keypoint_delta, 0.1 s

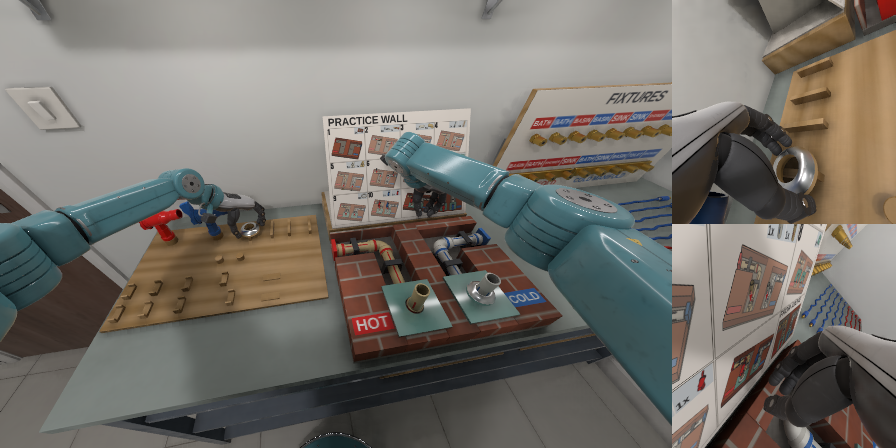R 251 410 491, 3 100 -1, 96 -2 28, 11, tips 16 34 124, 24 60 125, 7 60 125. L -261 469 487, 0 100 -1, -65 -1 -76, 61, tips 15 -9 125, 24 -85 126, 6 -85 125. Base. Head 0 43. Camera 508, 0 68 73, 100 0 0

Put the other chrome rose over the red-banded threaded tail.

R500500500496500499504500501t500500500i500500500m500499500 L498503498508500509496498495t500495500i499504500m500505500 B500500500
